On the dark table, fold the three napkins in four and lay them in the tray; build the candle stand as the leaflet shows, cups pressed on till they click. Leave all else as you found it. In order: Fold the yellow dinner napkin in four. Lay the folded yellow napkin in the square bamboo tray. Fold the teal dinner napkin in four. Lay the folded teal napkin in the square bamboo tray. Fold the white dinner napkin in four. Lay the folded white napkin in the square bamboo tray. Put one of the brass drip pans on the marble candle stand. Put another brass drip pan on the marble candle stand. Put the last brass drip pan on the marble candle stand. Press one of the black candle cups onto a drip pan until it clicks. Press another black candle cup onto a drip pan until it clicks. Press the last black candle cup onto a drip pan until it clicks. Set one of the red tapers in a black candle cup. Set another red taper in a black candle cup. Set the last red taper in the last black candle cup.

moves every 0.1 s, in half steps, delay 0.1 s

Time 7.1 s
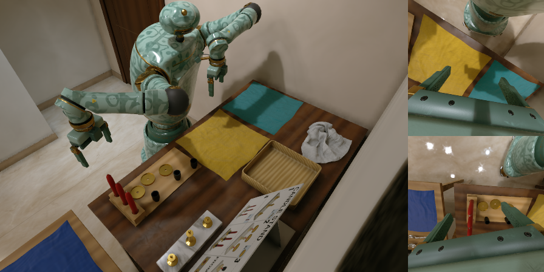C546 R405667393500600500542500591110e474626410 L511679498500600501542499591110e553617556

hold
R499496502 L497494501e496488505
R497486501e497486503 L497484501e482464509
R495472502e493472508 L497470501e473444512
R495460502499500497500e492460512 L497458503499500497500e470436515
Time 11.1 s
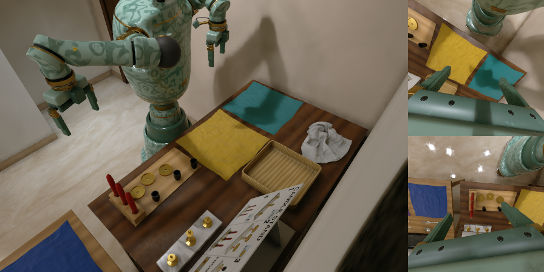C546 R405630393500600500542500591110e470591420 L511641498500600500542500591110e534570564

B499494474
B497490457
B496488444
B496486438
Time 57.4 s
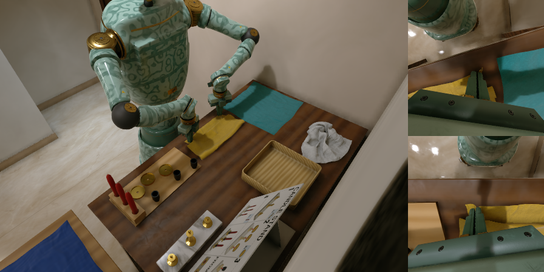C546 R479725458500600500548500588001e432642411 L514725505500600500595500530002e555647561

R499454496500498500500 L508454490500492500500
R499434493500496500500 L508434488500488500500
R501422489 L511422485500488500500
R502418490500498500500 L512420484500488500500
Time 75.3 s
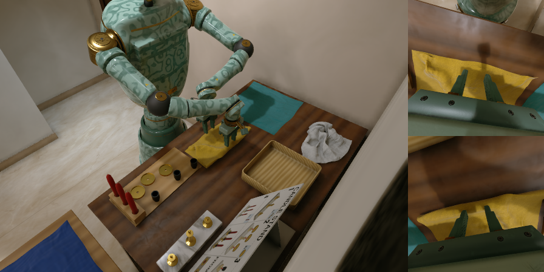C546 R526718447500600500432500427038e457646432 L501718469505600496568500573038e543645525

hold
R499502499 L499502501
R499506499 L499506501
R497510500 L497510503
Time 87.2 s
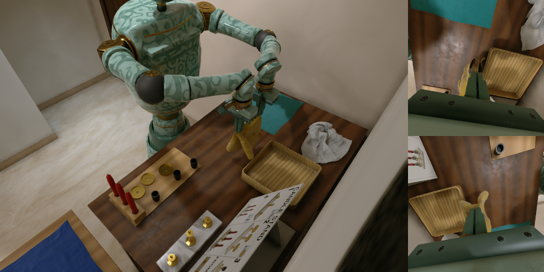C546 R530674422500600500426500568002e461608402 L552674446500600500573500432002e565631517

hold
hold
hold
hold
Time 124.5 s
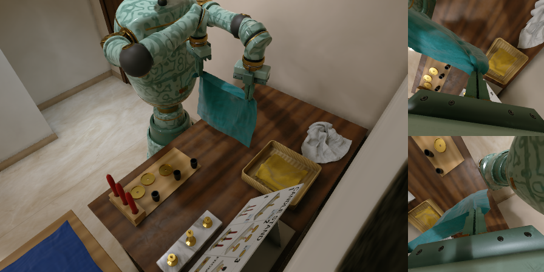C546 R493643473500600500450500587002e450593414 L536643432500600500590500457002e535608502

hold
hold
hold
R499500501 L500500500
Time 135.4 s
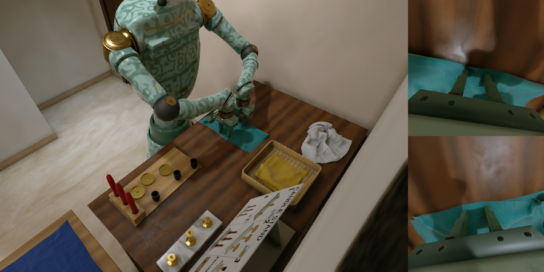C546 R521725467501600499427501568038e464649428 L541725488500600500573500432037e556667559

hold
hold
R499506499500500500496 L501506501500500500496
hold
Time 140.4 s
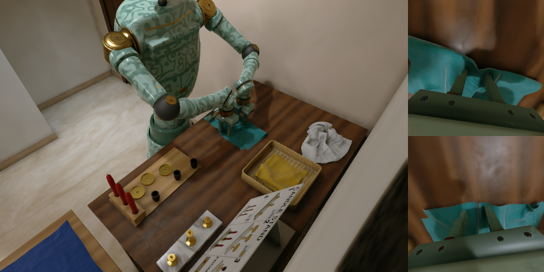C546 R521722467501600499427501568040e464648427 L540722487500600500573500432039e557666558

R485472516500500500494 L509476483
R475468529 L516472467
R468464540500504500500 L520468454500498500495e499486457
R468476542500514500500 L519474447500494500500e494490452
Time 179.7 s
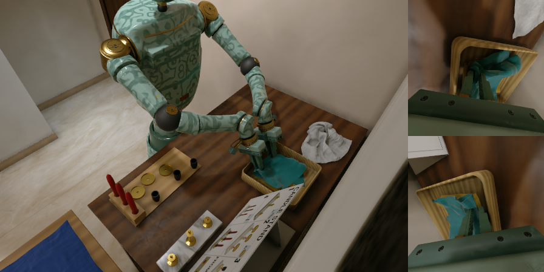C546 R554717410536587467436549559014e467646412 L569717426526587459564452440014e552664521

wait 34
R499498501 L499496501
R497494503 L497492503
R496486504 L496486504e510494505
R494476505 L494476505
R493468507501500501500 L494470508
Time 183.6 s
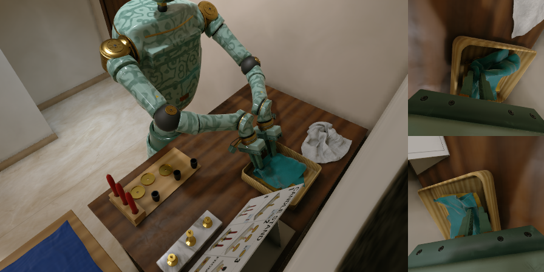C546 R553715411536587467436549559014e467646411 L568715426526587459564452440014e553664521

R488466508e495476486 L490466509501500501500
R487466509503500503500 L490466512501500504500
R485466508505500506500 L492464512504500504500
R486466505505500506500 L492466512505500506500
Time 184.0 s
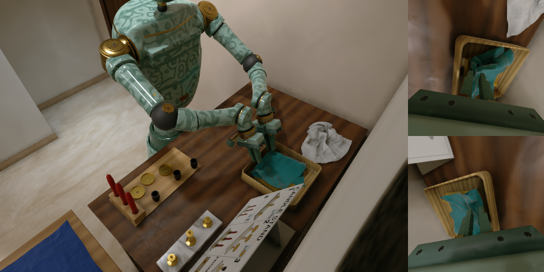C546 R551708413535588468435547560014e465641408 L566707429525588459565454440014e555662523

R486468505507500507500 L491468514507500507500
R487472506507500507500 L492472512507500507500
R490480504504500504500 L495480510505500506500
R494488503503500503500 L497488506
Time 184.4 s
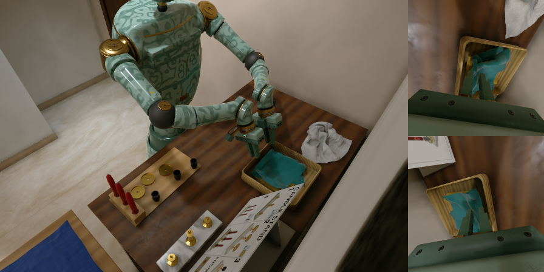C546 R548701414530591472433541562014e464637406 L565701431520591463567460438014e557659523

hold
hold
hold
hold
R486498502503502503500 L507496507501496501500
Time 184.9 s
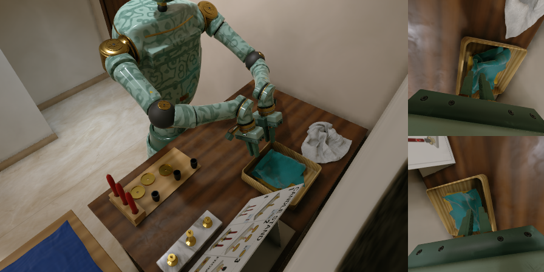C546 R547701414529592473433540562014e464636405 L565700432520591464567461437014e557659523

R469496507507506505505 L518492514500490503504
R447494510511510509500 L534486526500482503500
R427496515515514513508 L547482533501476504504
R414494519518516514500 L556478538500472506500
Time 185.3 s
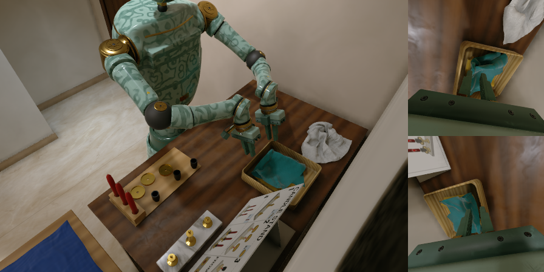C546 R541700415525594476434535567019e461635403 L569699435521592466572462442018e559658525

R409494518519516515504 L558478539500470506503
R407494517519516518500 L560478542500468506500
R409492518519516518503 L558480542500470506503
R413492520518516516500 L555480539501472504500
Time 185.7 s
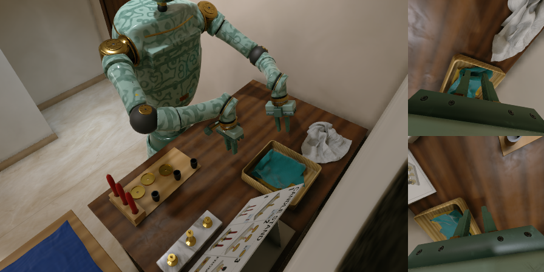C546 R522699419513598487440518578026e450633396 L581694443524593471585466460025e563655530

R419494518516516515500 L552480536501474504500
R439496513514512512500 L538484527501480504500
R460498509510508508500 L525490518500486503500
R480498505505504506500 L511494509
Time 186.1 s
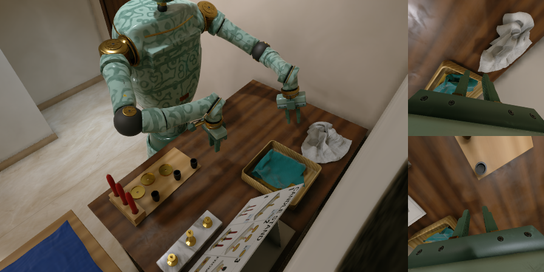C546 R506698422502600498448503586029e441630391 L592691450525594476592469477028e566652534

hold
hold
hold
hold
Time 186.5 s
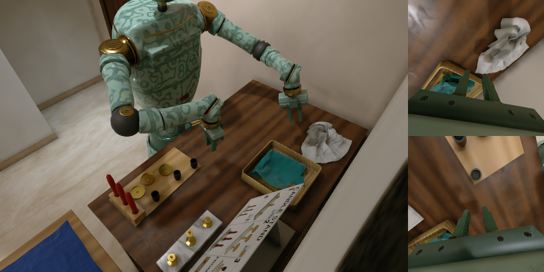C546 R503698423500600500450500587029e439630391 L594690452525594477593470479028e566652535

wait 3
R499498501 L497498500
Re500496497 Le504502499
Re500498494 L500496500e507506499
R500498500e502504493 Le510512499
Re502508490 Le511516498
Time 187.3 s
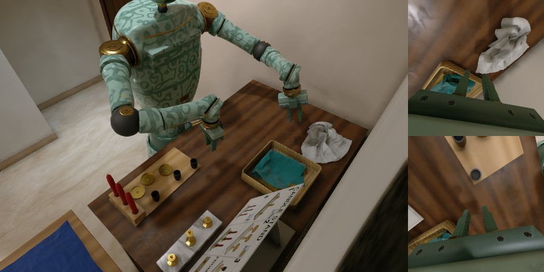C546 R503698423500600500450500587029e440630390 L594690451525594477593470479028e567652534

Re502512490 L499498501e514520498
Re502512487 Le516520496
R499496501e503514486 L499496499e517522495
Re503514486 Le519522494
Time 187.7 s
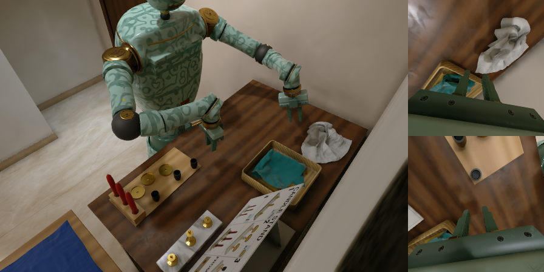C546 R503698423500600500450500587029e440632388 L594690452525594477593470479028e570656534

R500498500e505514487 Le520522495
Re505514487 Le520522495
Re505514487 Le520522492
Re506514489 Le520520492
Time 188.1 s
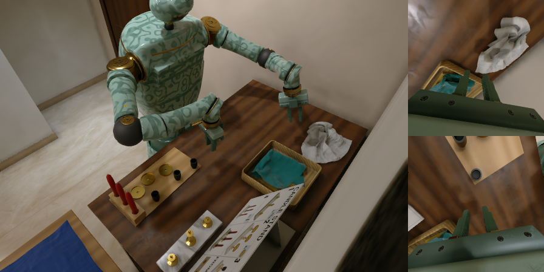C546 R503698423500600500450500587029e441635385 L594690451525594476593470479028e574661533

Re506514489 Le522518494
Re506514489 Le520516495
R499500501e505512490 L499500501e517514495
Re505510493 Le514512495
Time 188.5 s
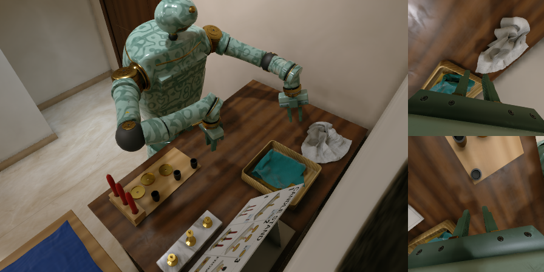C546 R503698423500600500450500587029e443639383 L594690452525594477593470479028e578665532

Re503508494 L500500500e510510496
R500502500 Le507506496
hold
hold
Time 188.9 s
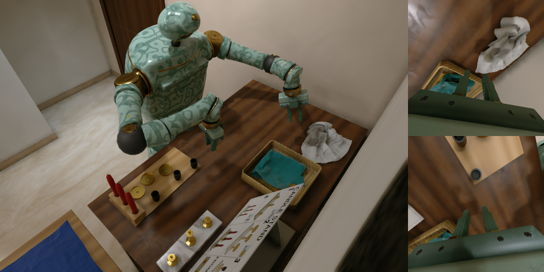C546 R503698423500600500450500587029e444640382 L594690451525594477593470479028e581667531

hold
R499500501
hold
hold
R503500497500504497500
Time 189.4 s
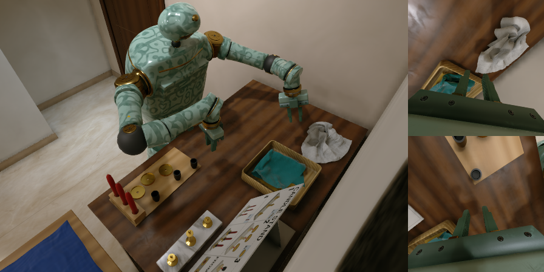C546 R503698423500600500450500587029e444640382 L594690451525594477593470479028e581667531

R509498495499510496500
R519498491500520494500
R526498487500530492500 L499500501
R532498484499534490500
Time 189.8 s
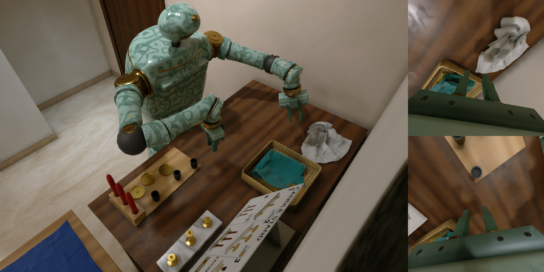C546 R505698422502600500457501590029e444640382 L594690451525594477593470479028e581667531

R536496480499536490500
R541496479501536489500
R542496478501536489500
R542498478501536489500
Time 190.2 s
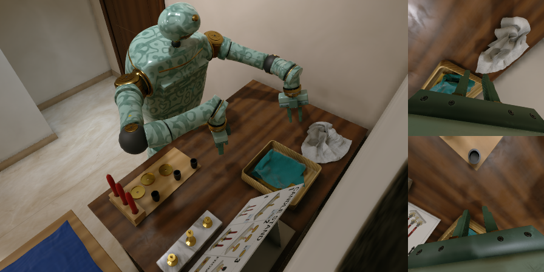C546 R513697418510599498483503598029e445640382 L594690452525594477593470479028e581668531

R544498477498534489500
R545498475498534489500
R546498477501536489500
R548498475501536489500
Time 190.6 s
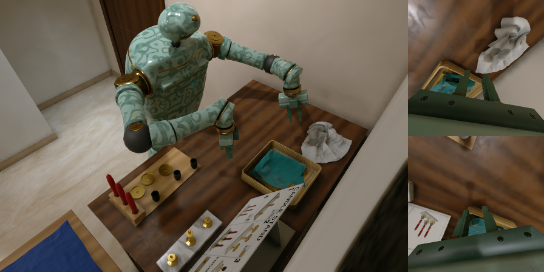C546 R523697412517598494510504599029e449640383 L594690451525594477593470479028e581668531

R549498474501534489500
R551498473499536490500
R551498473499536490500
R552498471498536489500
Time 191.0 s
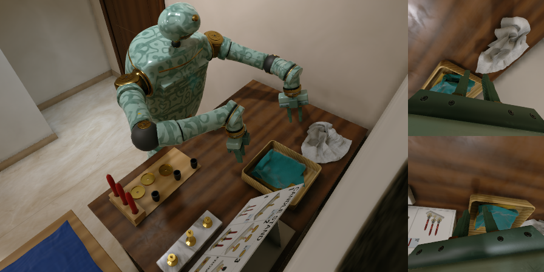C546 R534697406522597489537502593029e455640385 L594690451525594477593470479028e581668531

R554502470496536490500
R557506467493534490500
R560512467492534491500
R562520465492536491500
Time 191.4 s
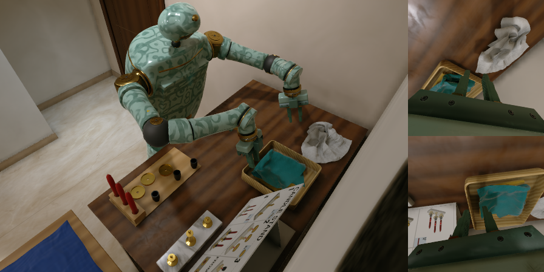C546 R546697399526595480560501580029e463640389 L594690451525594477593470479028e581668531

R564526463492536491500
R565528465493534493500
R561526466492532494500
R545520475493524495500
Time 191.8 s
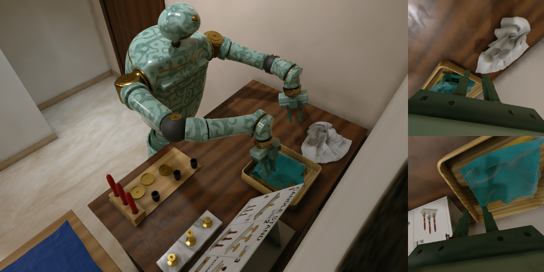C546 R560702391524592469579500561029e476644398 L594690451525594477593470479028e581668531

R529514484496514496500
R513506494497506497500
hold
hold
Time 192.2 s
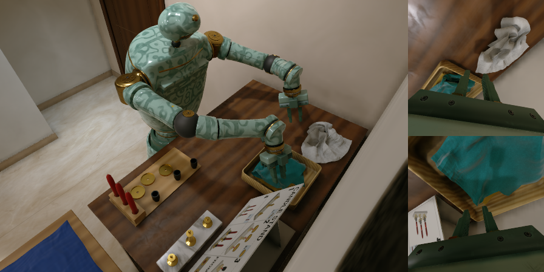C546 R568705387522590463586500550029e484647405 L594690451525594477593470479028e581668531

hold
hold
R506502489
R514508479
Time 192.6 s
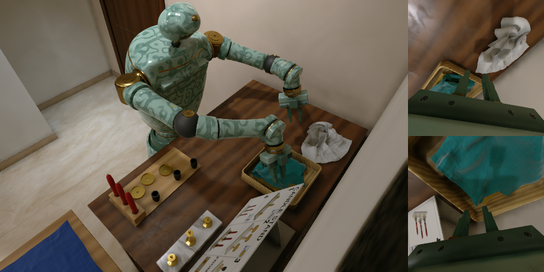C546 R568705387522590463586500551029e483647405 L594690451525594477593470479028e581668531

R515512478
R514508479
R506504486
R502500496
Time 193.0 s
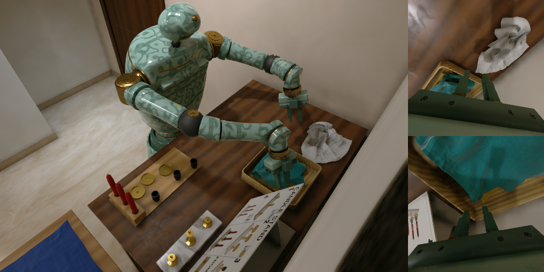C546 R571707382522590463586500551029e487650409 L594690451525594477593470479028e581668531

hold
hold
hold
R500502500
R500506497
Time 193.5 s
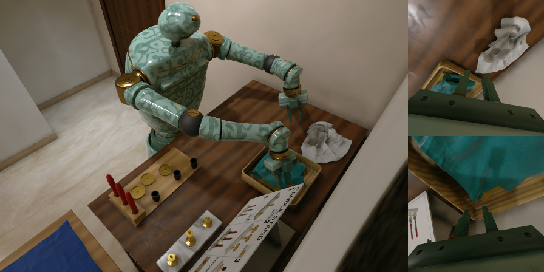C546 R571707382522590463586500551029e487651410 L594690451525594477593470479028e581668531

R500514497
R502520496500500500497
R502524496
R500524494
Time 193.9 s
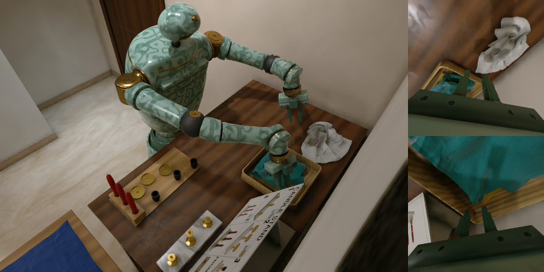C546 R572711381522590463586500551026e488653411 L594690451525594477593470479028e581668531

R500524494
R500524497
R500524500
R500522500
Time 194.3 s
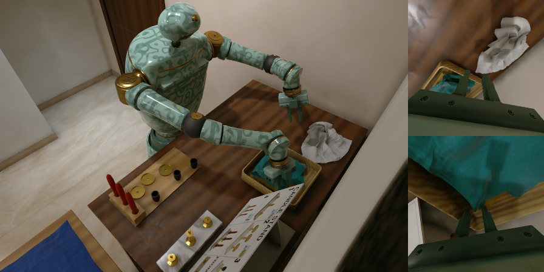C546 R572717380522590463586500551026e489656413 L594690451525594477593470479028e581668531

R499516499
R497510500
hold
hold
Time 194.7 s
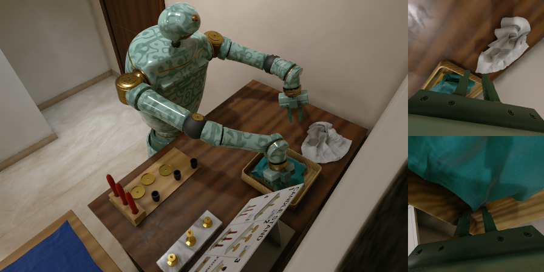C546 R572720380522590463586500551026e489659414 L594690451525594477593470479028e581668531

R500498500
hold
hold
R498492504500500500503
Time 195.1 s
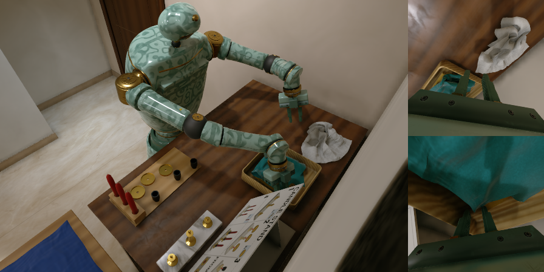C546 R572720379522590463586500551026e490659414 L594690451525594477593470479028e581668531

R497486506
R494486508
R491496511
R494508508
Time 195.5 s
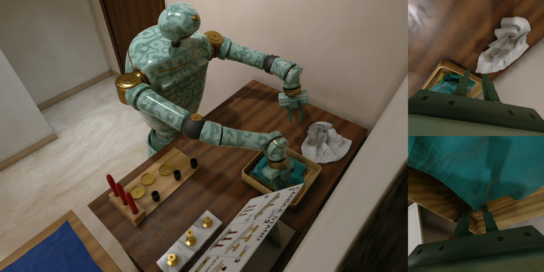C546 R571718381522590463586500551029e488657412 L594690452525594477593470479028e581668531

R497516503
R499512501
hold
hold
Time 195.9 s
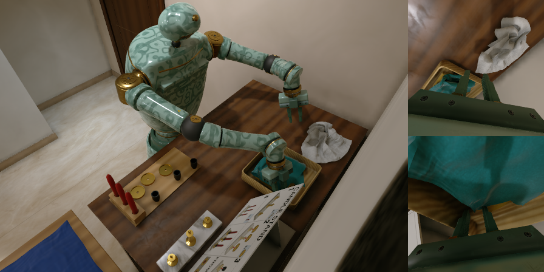C546 R571721382522590463586500551029e488658412 L594690451525594477593470479028e581668531

R499498501499500499492
hold
hold
R500500500
